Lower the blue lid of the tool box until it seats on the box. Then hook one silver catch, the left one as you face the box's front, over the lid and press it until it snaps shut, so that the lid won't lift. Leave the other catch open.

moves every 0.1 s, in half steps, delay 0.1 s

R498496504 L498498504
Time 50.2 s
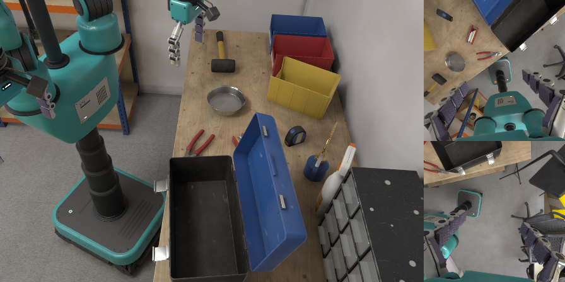C549 R418628360500600500456500410116e367570455 L489643453500600500456500410116e414571531

R503506510500498500500 L506500501499504498500
R511522517500496497493 L519506495498510497497
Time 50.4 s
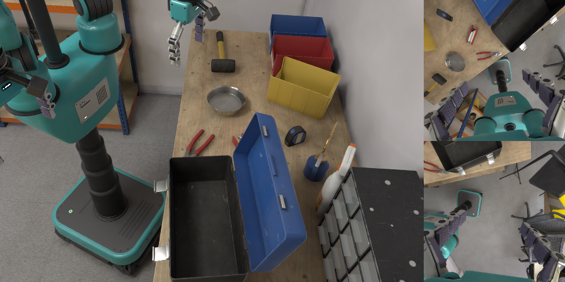C549 R418628360500600500456500410116e367570455 L489643453500600500456500410116e415571531

R525546531502492496500 L539514484497522492500
R538570541504488492486 L561522474494532487500
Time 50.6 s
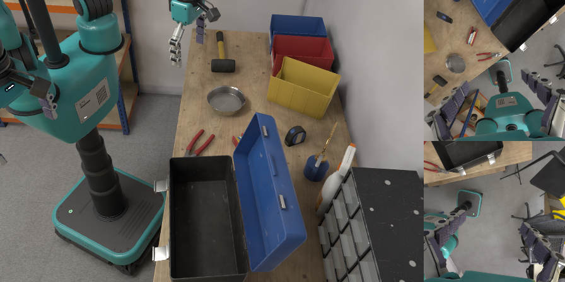C549 R419630361500600500457500410116e367570455 L490643453501600500454500411113e415571530

R552596556505482491500 L581532464492544483500
R562616565506478488494 L597538458489552480495
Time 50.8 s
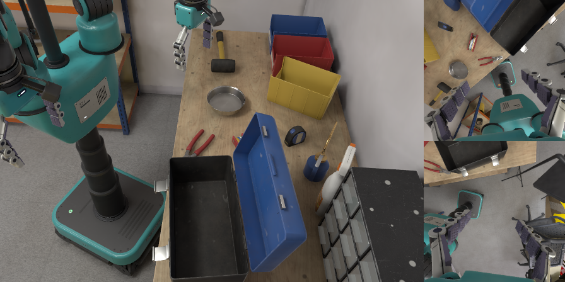C549 R422636364502600501460502408102e367570456 L495645450504600498446501416113e417572529

R569630573506476488500 L608542452488558479500
R572636578504476486494 L615544449489562476500
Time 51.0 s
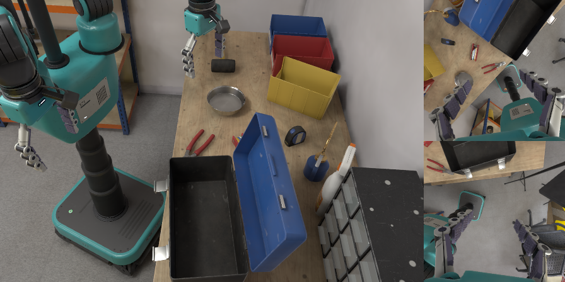C549 R428648370506600503468505405095e367569457 L505650446510599493431502428108e422574524

R572640581506476485500 L619546447489562476497
R572640581506474485494 L617546445487564474494
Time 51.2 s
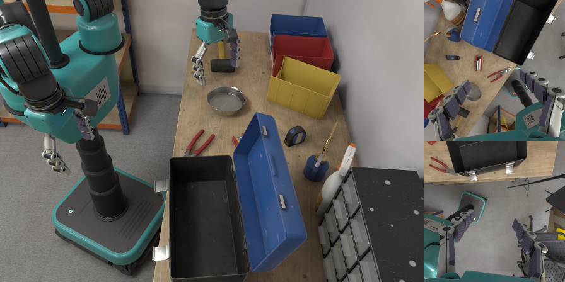C549 R434660377509599505474507404089e368570457 L515654441514598488420504441105e427577521

R572640581507474487500 L616548446487564474500
R574640580507474487493 L613548446487562474500
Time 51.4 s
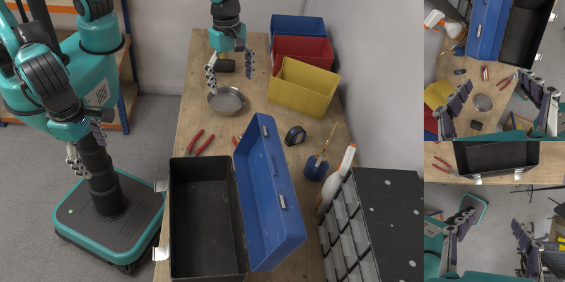C549 R439669381512599507480509403082e369570456 L522657438517597484413507452102e430578519

R574640580507476487500 L604550451489558476500
R572640578507476487497 L592552455491552479500
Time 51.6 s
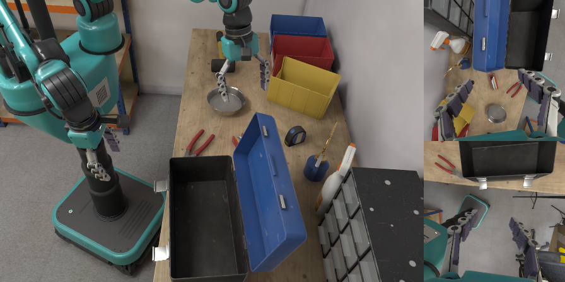C549 R445680387515598510487512402075e372571452 L531661433520595478406512467102e435582516

R567636575507476487500 L570552462492542483500
R561632567506478488500 L546550471493532488500
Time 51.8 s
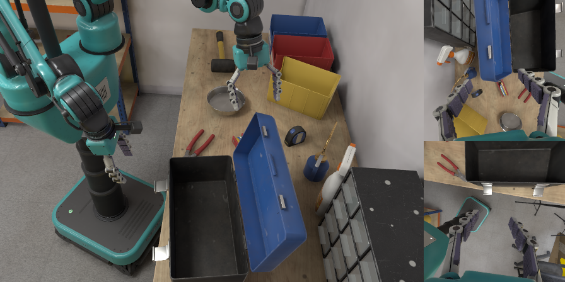C549 R451692393518598513494514401071e378572448 L538665429521594473403516480102e441585513

R549624555506482488500 L523538481495520491500
R539614543505484491500 L511522491
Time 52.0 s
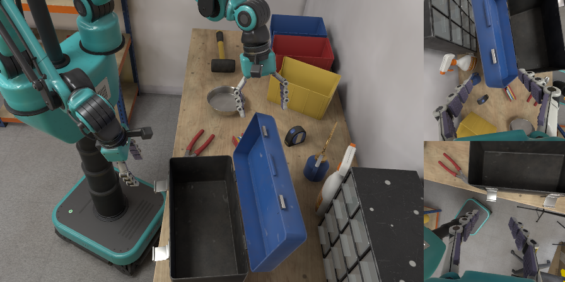C549 R456703398520597515501515401071e385575443 L542670427522593469402519489102e444589511

R528598532504488492500 L502506499498504497500
R520578522502492496500
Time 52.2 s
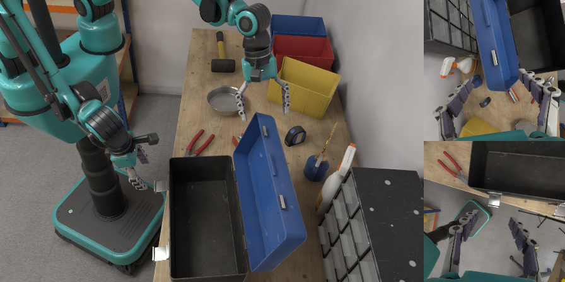C549 R459714402522596518506517402071e395581435 L543672426522592468403521491102e446590510

R512554516
hold
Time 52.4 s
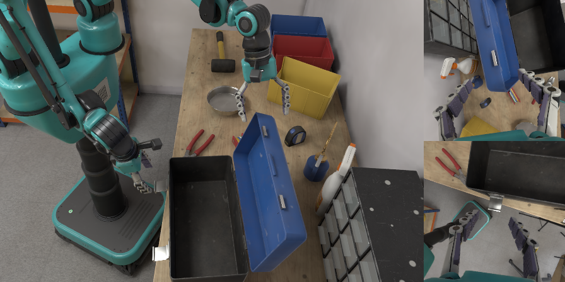C549 R461719403523596518508517402071e398583433 L543672426522592467403521491102e446590510

R502510506500498500500 L498496504500500500500
R500500503
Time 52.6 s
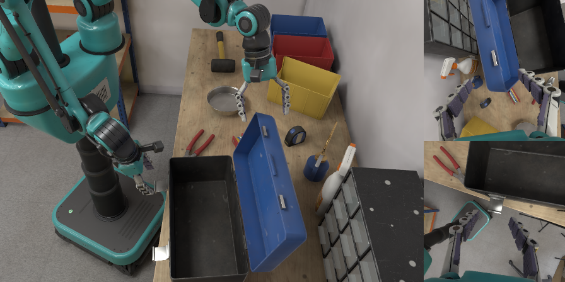C549 R461721404523596519508517402071e401586432 L543672426522592467403521491102e446590511

hold
hold
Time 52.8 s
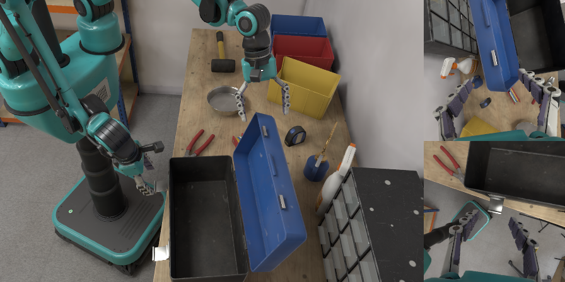C549 R461721404523596519509517402071e401586431 L543672426522592467403521492102e446590511

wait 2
R498494504 L498496504
L498494504
hold
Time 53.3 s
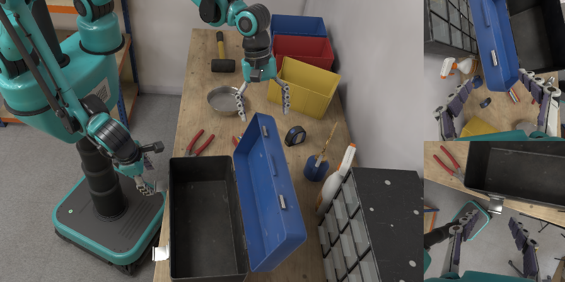C549 R461721404523596519509517402071e401586431 L543672426522592468403521492102e446590510

L498494504
L498496504
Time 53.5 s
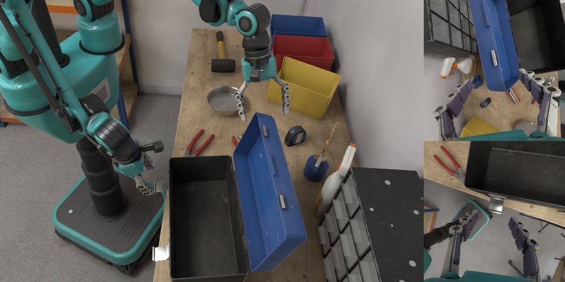C549 R461721404523596519509517402071e401586432 L543671426522592468403521492102e446590511

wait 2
R498506504500500500497
R501516507500500500493
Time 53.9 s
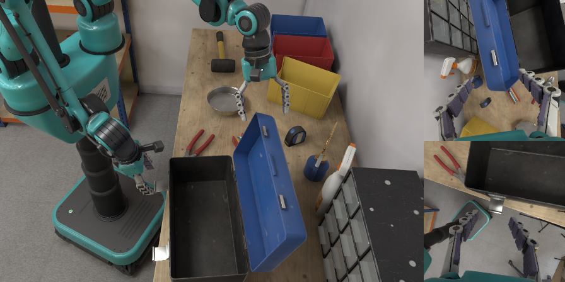C549 R461721404523596519509517402071e401586432 L543671426522592468403521492102e446590511

R502530509
R506540511500500500496 L500498503500500500491
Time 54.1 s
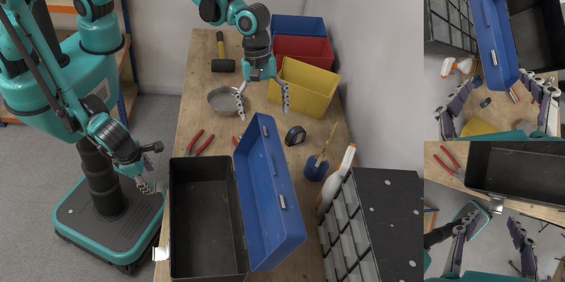C549 R461723404523596519509517402064e402587431 L543671426522592468403521491102e446590511

R506544511 L502512506
R507544512 L503528508500500500480
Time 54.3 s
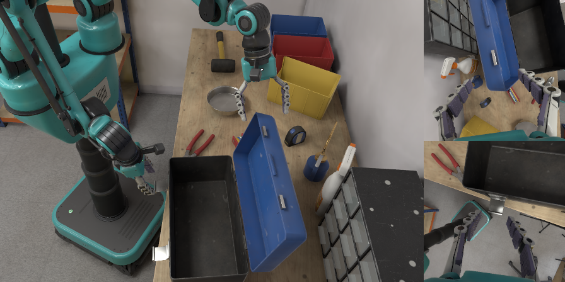C549 R462725405523596519509517402060e403588430 L543671426522592468403521491102e446590511

R506540511 L507544509
R507532509 L509554508500500500496
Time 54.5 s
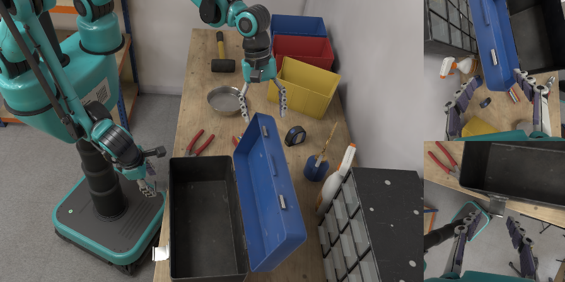C549 R462729405523596519509517402060e406591428 L543673426522592468403521492082e446590510

R503520508 L511554507
R501508504500500500475 L507548505500500500493
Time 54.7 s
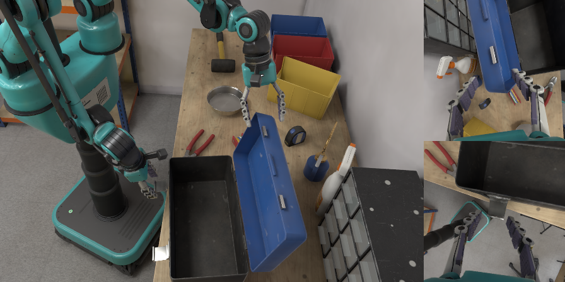C549 R463733406523596519508517402060e409594426 L544679427522592468403521491078e448592509

L491526505
L468500502
